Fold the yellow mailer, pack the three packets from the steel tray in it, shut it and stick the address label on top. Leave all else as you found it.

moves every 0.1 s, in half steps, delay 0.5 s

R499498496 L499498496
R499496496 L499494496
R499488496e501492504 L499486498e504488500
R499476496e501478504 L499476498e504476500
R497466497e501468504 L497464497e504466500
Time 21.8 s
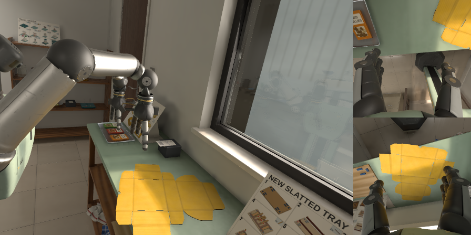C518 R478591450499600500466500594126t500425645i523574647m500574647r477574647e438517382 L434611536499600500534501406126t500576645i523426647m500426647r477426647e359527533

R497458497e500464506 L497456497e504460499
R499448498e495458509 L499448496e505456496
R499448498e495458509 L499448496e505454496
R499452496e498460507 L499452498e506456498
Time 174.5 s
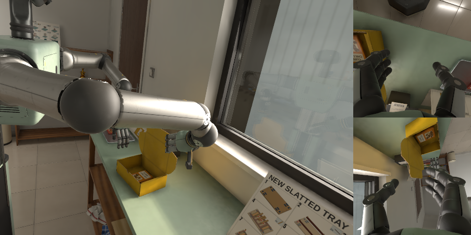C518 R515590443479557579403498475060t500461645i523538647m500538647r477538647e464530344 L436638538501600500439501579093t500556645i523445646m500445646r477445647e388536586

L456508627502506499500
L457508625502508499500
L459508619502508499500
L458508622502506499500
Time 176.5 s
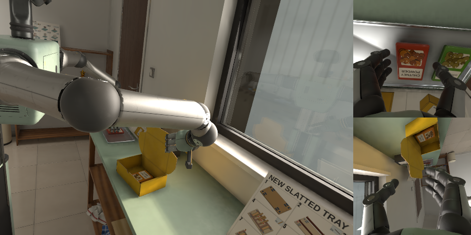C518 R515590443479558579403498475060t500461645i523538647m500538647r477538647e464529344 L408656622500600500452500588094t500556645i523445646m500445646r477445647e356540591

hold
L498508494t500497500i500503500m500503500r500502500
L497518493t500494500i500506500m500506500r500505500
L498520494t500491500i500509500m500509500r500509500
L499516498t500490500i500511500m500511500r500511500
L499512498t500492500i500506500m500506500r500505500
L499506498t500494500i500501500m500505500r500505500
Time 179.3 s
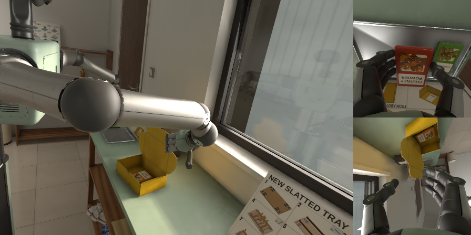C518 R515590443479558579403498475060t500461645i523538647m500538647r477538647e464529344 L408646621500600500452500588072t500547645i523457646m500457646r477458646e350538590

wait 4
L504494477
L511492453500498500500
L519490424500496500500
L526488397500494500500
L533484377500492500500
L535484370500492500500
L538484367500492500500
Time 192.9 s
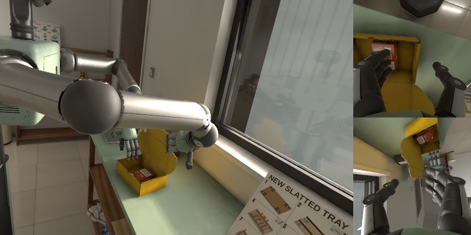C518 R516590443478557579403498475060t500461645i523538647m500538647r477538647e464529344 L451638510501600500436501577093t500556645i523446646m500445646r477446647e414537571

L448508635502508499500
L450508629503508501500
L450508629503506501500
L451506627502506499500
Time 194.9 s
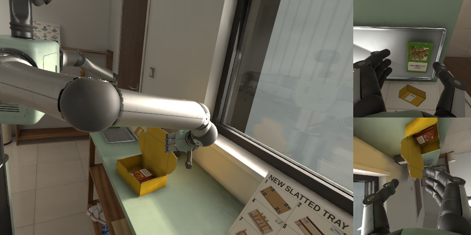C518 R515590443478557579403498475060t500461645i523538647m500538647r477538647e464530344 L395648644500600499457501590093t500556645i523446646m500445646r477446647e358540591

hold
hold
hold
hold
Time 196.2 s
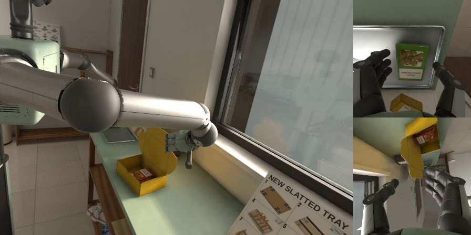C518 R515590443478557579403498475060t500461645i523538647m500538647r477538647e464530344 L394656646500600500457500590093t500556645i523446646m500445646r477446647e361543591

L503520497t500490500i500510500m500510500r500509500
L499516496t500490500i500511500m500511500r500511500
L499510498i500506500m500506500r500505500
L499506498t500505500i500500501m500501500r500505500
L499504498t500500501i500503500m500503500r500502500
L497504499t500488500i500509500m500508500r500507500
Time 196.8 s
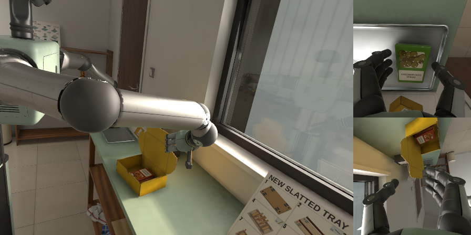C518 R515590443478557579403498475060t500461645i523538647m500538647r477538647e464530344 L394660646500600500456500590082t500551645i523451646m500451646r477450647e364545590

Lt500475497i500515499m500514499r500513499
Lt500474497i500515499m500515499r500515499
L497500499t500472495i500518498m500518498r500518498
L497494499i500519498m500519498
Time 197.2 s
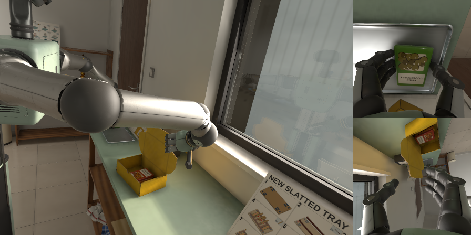C518 R515590443478557579403498475060t500461645i523538647m500538647r477538647e464530344 L395662646500600500456500590077t500550645i523455647m500455646r477456647e365546590

L497482499502500499500
L497466499t500472495i500517498m500518498
L497450497
L499440496
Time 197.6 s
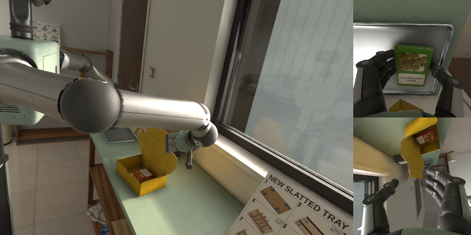C518 R515590443478557579403498475060t500461645i523538647m500538647r477538647e464530344 L395662646500600499456501590072t500547645i523457646m500457646r477457647e365546590

L499440496
L499450498
L497470499
hold
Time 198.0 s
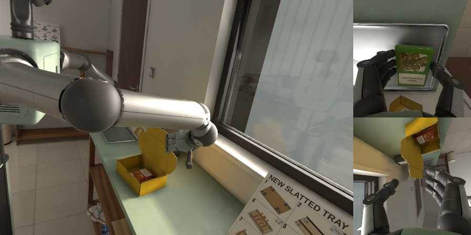C518 R515590443478557579403498475060t500461645i523538647m500538647r477538647e464530344 L394656646500600500456500590072t500548645i523458647m500458647r477458647e361543591

hold
hold
hold
hold
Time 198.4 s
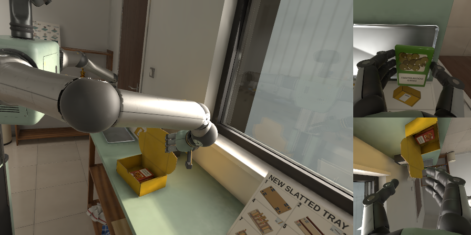C518 R515590443478557579403498475060t500461645i523538647m500538647r477538647e464530344 L394646646500600500457500590072t500548645i523458647m500458647r477458647e356539591

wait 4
L500496494
L506494476
L514492454500498500500
L524490420500494500500
L535488392500492500500
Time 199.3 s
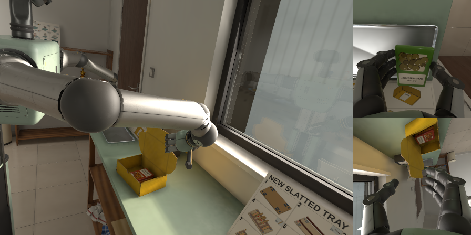C518 R515590443478557579403498475060t500461645i523538647m500538647r477538647e464530344 L394646646500600500457500590072t500548645i523458647m500458647r477458647e357539591

L539488375500492500500
L542488367499492498500
L543488369497492499500
L546486366498492501500
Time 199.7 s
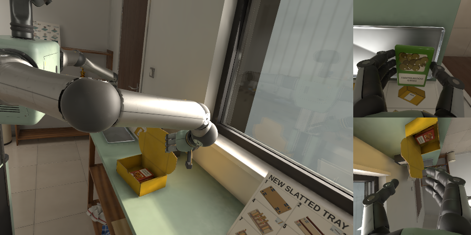C518 R515590443478557579403498475060t500461645i523538647m500538647r477538647e464530344 L398645636500600500455500589072t500548645i523458647m500458647r477458647e350538590

L546486361498494501500
L546488355498492501500
Re500500504 L542488361498492501500e559494507
L543486365497492499500
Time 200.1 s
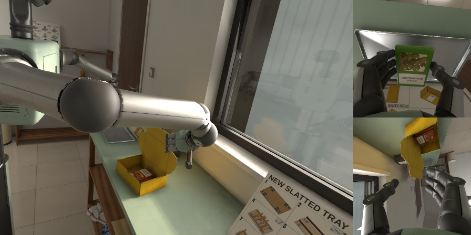C518 R515590443478557579403498475060t500461645i523538647m500538647r477538647e464530344 L407643609500600501449500586072t500548645i523458647m500458647r477458647e344538589

L545484368499492498500
L539490369498492501500
L541488370498492501500
L542488367498492501500e626494481
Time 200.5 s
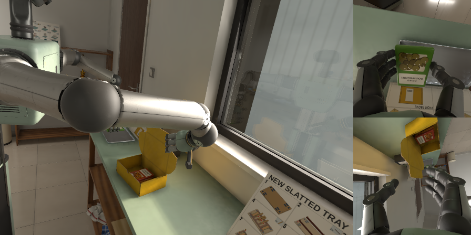C518 R515590443478557579403498475060t500461645i523538647m500538647r477538647e464530344 L417641580499600500445499583072t500548645i523458647m500458647r477458647e352538591

L546488370498492501500e635494466
L550490375498494501500e636496453
L563494381499496498500e634500441
R497498499 L577498390e628504428
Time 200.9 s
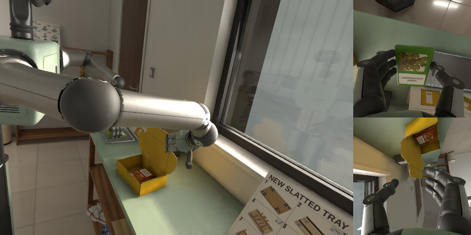C518 R515590443478557579403498475060t500461645i523538647m500538647r477538647e464530344 L427638552500600501440499580072t500548645i523458647m500458647r477458647e372537590

L591502398498498501500e623506415
L597504402
L599504403
L594510407
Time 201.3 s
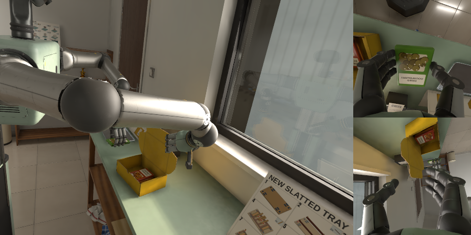C518 R516590443478557579403498475060t500461645i523538647m500538647r477538647e464529344 L438637525500600501437500577072t500548645i523458647m500458647r477458647e401536580

L581526421
L559542442
L538552466e531530443
L522554480
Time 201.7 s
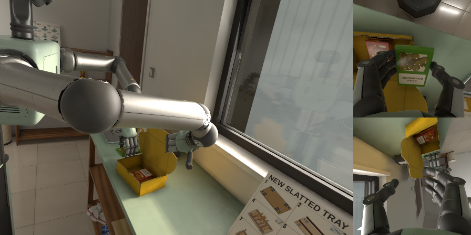C518 R516590443478557579403498475060t500461645i523538647m500538647r477538647e464529344 L459638504499600500436499577072t500548645i523458647m500458647r477458647e425537561

L510546492
L502534499
L501522502
L499512503
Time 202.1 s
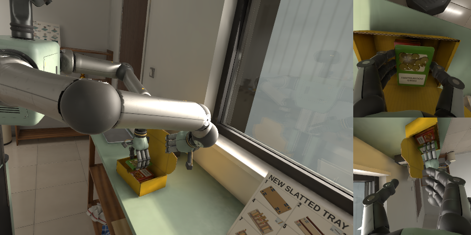C518 R516590442478557579403498475060t500461645i523538647m500538647r477538647e464529344 L474646490499600500436499577072t500548645i523458647m500458647r477458647e436543544

L496506501
hold
hold
hold
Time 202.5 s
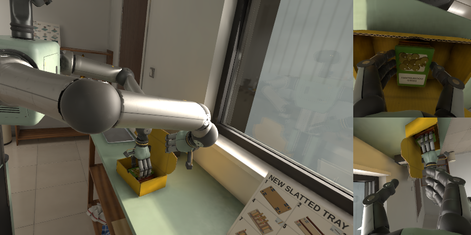C518 R516590443478557579403498475060t500461645i523538647m500538647r477538647e464529344 L476654489499600500436500577072t500548645i523458647m500458647r477458647e437548541

hold
hold
L497498503
hold
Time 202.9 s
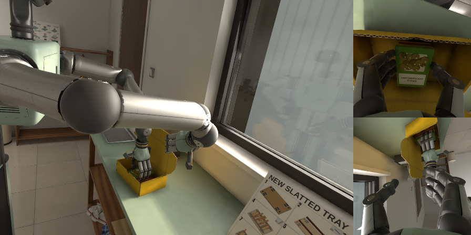C518 R516590443478557579403498475060t500461645i523538647m500538647r477538647e464529344 L476655488500600500436500577072t500548645i523458647m500458647r477458647e437549541

L497500503
hold
hold
hold
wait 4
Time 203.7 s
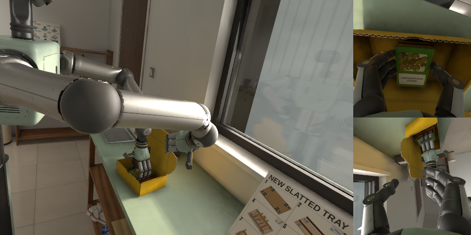C518 R516590443478557579403498475060t500461645i523538647m500538647r477538647e464529344 L475655489500600500436500577072t500548645i523458647m500458647r477458647e437549541

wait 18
B500499501
L498498501500502500500 B500498503
L500498500 B500497505
L501498497500502500500 B500496507
L501498497500504500500 B500494509
L501498497500504500500 B500493510
L500498496500506500500 B500491512
L502498495500506500500 B500490514
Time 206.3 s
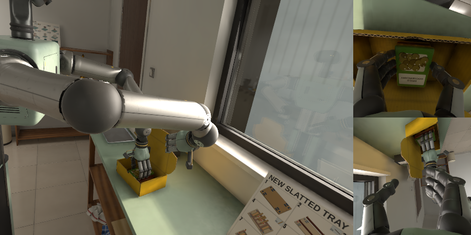C518 R516590443478557579403498474060t500461645i523538647m500538647r477538647e465529344 L475655489500600500436500577072t500548645i523458647m500458647r477458647e436549541

L502500495500506500500 B500489516
L504500494500506500500 B500489518
L504498494500508500500 B500488519
L502498495500508500500 B500487520
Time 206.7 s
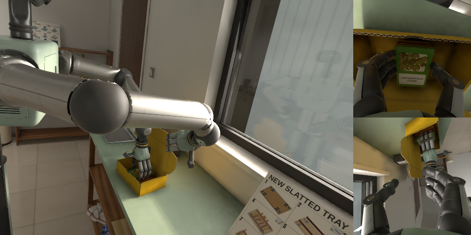C518 R516590445475557578404498471060t500461645i523538647m500538647r477538647e468529345 L475655489500600500436500577072t500548645i523458647m500458647r477458647e435549540

L504500494500508500500 B500486521
L505500491500510500500 B500485522
L503498492500510500500 B500485523
L503498492500508500500 B500485523
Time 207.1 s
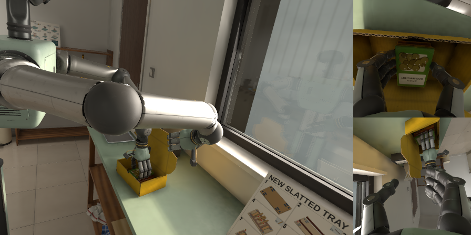C518 R517590449471557577406498466060t500461645i523538647m500538647r477538647e475529346 L476655489500600500436500577072t500548645i523458647m500458647r477458647e432548537

L504498494500508500500 B500484524
L504500494500510500500 B500484524
L505500491500510500500 B500484524
L505498491500510500500 B501484524
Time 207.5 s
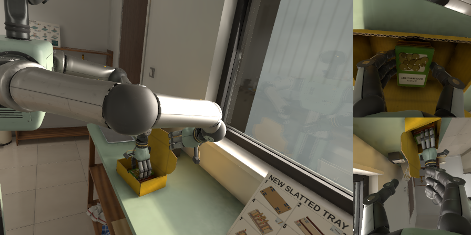C518 R518590453466557575408498460060t500461645i523538647m500538647r477538647e483529348 L475655489500600500436500577072t500548645i523458647m500458647r477458647e429548534

L505498491500510500500 B501484524
L505500491500510500500 B500485524
L505498491500508500500 B500485523
L503498492502508499500 B500485522
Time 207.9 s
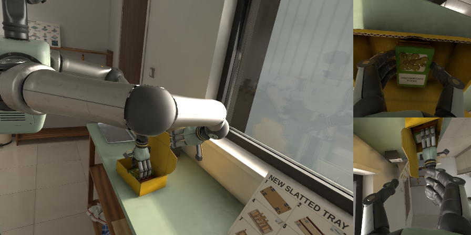C518 R519590458461557572412498453060t500461645i523538647m500538647r477538647e491529351 L475655489500600500436500577072t500548645i523458647m500458647r477458647e425548530

L504500494502508499500 B500486521
L504498494500508500500 B500487521
L502498495500508500500 B500487519
L502500495500508500500 B500488517
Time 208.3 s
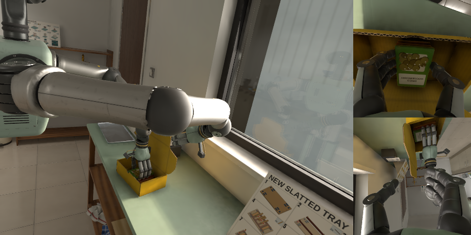C518 R519590463456557569415498447060t500461645i523538647m500538647r477538647e499529354 L476655489500600500436500577072t500548645i523458647m500458647r477458647e422548526

L502498495500506500500 B500489516
L502498495500506500500e510494487 B500491515
L500500496 B500492513
L500498496500504500500 B500493511
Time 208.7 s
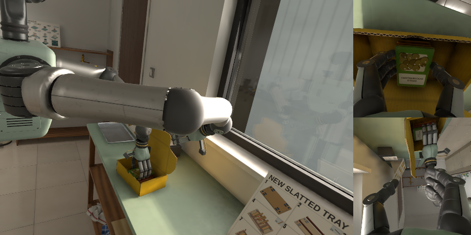C518 R519590467452557566418498442060t500461645i523538647m500538647r477538647e506529357 L475655489500600500436500577072t500548645i523458647m500458647r477458647e420547522

L499498496500504500500 B500494509
L499498498 B500495507
L499498498500502500500 B500496505
B500498503
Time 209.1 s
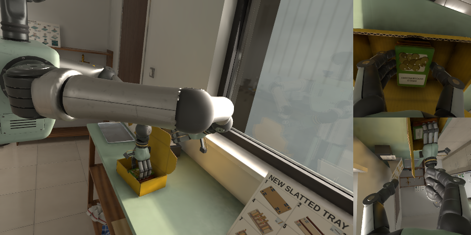C518 R519590471449557564421498439060t500461645i523538647m500538647r477538647e511529360 L475655489500600500436500577072t500548645i523458646m500458647r477458647e419546519

hold
hold
hold
hold
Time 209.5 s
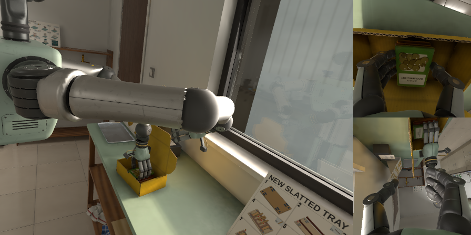C518 R519590472447557563423498437060t500461645i523538647m500538647r477538647e513529361 L476655489500600500436500577072t500548645i523458646m500458647r477459647e418546518

hold
hold
hold
hold
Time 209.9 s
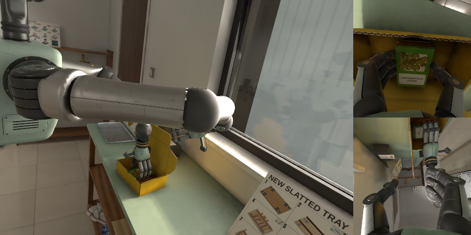C518 R519590472447557563423498437060t500461645i523538647m500538647r477538647e513529361 L475655489500600500436500577072t500548645i523458647m500458647r477458647e418546518

hold
hold
hold
hold
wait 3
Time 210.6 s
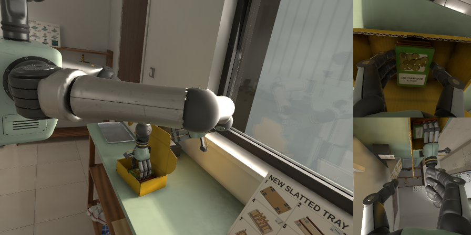C518 R519590472447557563423498437060t500461645i523538647m500538647r477538647e513529361 L475655489500600500436500577072t500548645i523458646m500458646r477458647e418546518

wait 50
Lt500471496m500516497r500515498
hold
hold
hold
hold
hold
hold
hold
hold
hold
hold
R493500503 Lt500485499i500508499m500508499r500508499
R488504507 Lt500499500i500500501m500500501r500500501
R482508514 Lt500501500i500499500m500499500r500499500
R478510520
R476510520501500497500 L495500498503500497500t500501500i500499500m500500499r500499500
R474510521 L490500495504500494500i500499500m500499500r500499500
R473512519 L487502494507500491500t500504500i500495500m500495500r500495500
R475512518 L487506494508500488500t500508500i500491500m500489500r500490500
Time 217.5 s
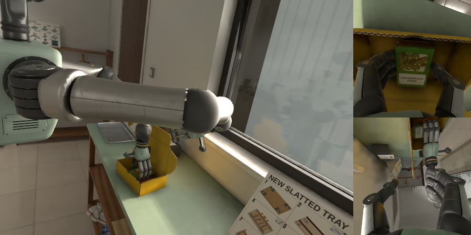C518 R517591474447557563423498437060t500461645i523538647m500538647r477538647e513530362 L475655489500600500436500577075t500550645i523457647m500457647r477457647e418546518

R480508514502498499500 L487512494508500488500t500510500i500488500m500488500r500488500
R487504510 L489514494508500488500t500508500i500490500m500490500r500490500
R493500505 L490518495510500487500t500504500
L491522495510500487500t500501500
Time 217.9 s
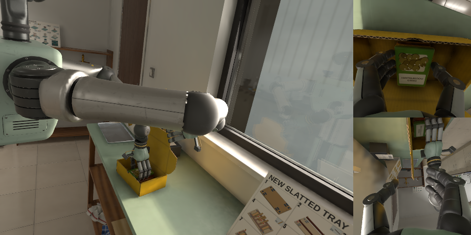C518 R513594478448557563423499437060t500461645i523538647m500538647r477538647e514532364 L474656489504600503436500577078t500551645i523455647m500455646r477455647e417546519

R496498501 L491520495509500490500
L494516496507500491500
hold
L494512500504500499500
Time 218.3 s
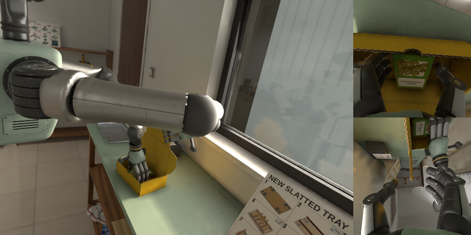C518 R510595480447557563423500436060t500461645i523538647m500538647r477538647e514533365 L473659488512599510436500577099t500560645i523443647m500443646r477443647e416548520

hold
hold
Li500499501
R497498499
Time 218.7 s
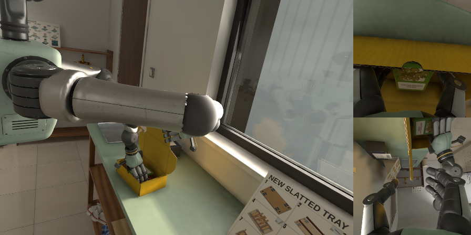C518 R510595480447557563423500436060t500461645i523538647m500538647r477538647e514533366 L472661487520597514436502577100t500560645i523443646m500442646r477442647e415550521

hold
hold
Li500498501
hold
hold
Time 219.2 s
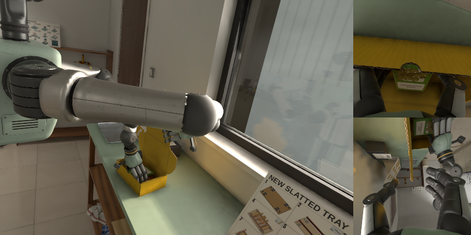C518 R510595481447557563423500436060t500461645i523538647m500538647r477538647e514533366 L472661487521597513436503577100t500560645i523443646m500442646r477442647e414550522

hold
hold
Li500498501
hold
hold
Li500497501
hold
hold
Li500497501
hold
hold
L497512497506500504500
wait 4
Li500496500
hold
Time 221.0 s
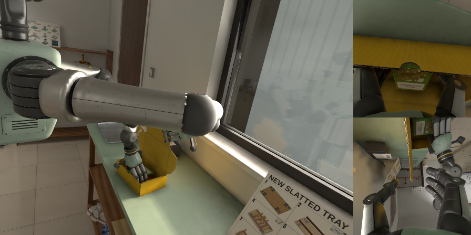C518 R510595481447557563423500436060t500461645i523538647m500538647r477538647e514533366 L472661487520597513436503577100t500560645i523442647m500442646r477442647e414550522

R496500501t500503500i500497500m500497500r500497500
R492506507t500505500i500495500m500495500r500495500 L497516499
R487510511i500495500m500495500r500495500 Li500496500
R488512513t500505500i500495500m500495500r500495500 L496516500
R488512513t500505500i500495500m500495500r500495500
R489510511t500505500i500495500m500495500r500495500 Li500496500
R491508510t500506500i500495500m500495500r500495500
R491508510t500506500i500495500m500495500r500495500
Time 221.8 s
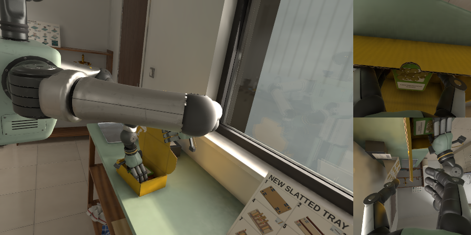C518 R509597482447557563423500436053t500464645i523535647m500534647r477534647e514534367 L472661487520597513436504577100t500560645i523443647m500442646r477442647e414550522

R491508510t500506500i500494500m500495500r500495500
R492506507t500506500i500494500m500495500r500495500 Li500496501
R494506507t500506500i500494500m500495500r500495500
R493506505t500506500i500494500m500495500r500495500
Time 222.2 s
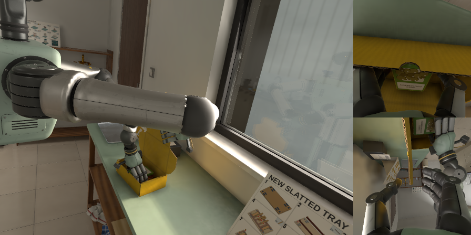C518 R507599484447557563423500436042t500469645i523529647m500529647r477529647e514536369 L472661487520597513436503577100t500560645i523442646m500442646r477442647e414550522

R493504505t500506500i500494500m500495500r500495500
R493504505t500506500i500494500m500495500r500495500
R495504504t500506500i500494500m500495500r500495500
R497502503t500506500i500494500m500495500r500495500
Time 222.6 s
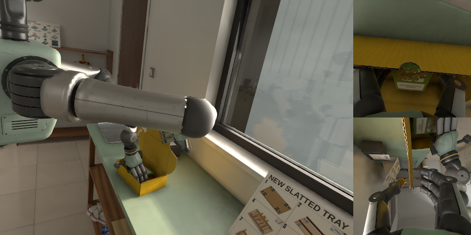C518 R505601486447557563423500436030t500476645i523522647m500523647r477523647e514537371 L472661487520597513436503577100t500560645i523442646m500442646r477442647e414550522

R497502503t500506500i500494500m500495500r500495500
R497502503t500506500i500494500m500495500r500495500
R496502501t500506500i500494500m500495500r500495500
Rt500506500i500494500m500495500r500495500
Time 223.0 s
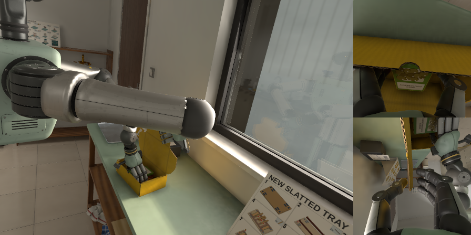C518 R504602487447557563423500436017t500482645i523516647m500517647r477517647e514537371 L472661487520597513436504577100t500560645i523442646m500442646r477442647e414550522

R498500501t500506500m500495500r500495500
Rt500500499i500499499m500494500r500495500 Li500496501
Rt500504498i500496498m500498499r500498499
Rt500514493i500491496m500494497r500494497
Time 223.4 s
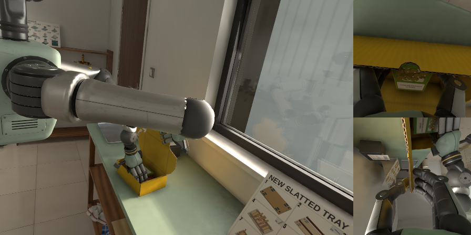C518 R504602488447557563423500436005t500489645i523509647m500512647r477512647e514538372 L472661487520597512436504577100t500560645i523442646m500442646r477442647e414550522

Rt500524487i500487494m500491495r500491495
R498500501t500527484i500484493m500488494r500488494
L497516497
Rt500525485
hold
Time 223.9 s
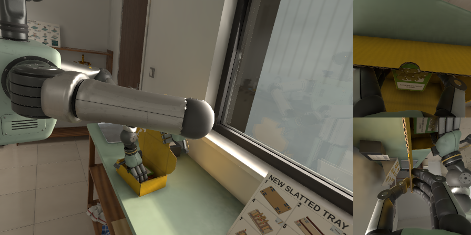C518 R504602488447557563423500436000t500491645i523507647m500507646r477507646e514538372 L472661487521597512436504577100t500560645i523442647m500442646r477442647e414550522

hold
hold
R499500503
hold
Li500495500
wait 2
R492500497508500488500
R486502493517500478500
R480504487528500467500
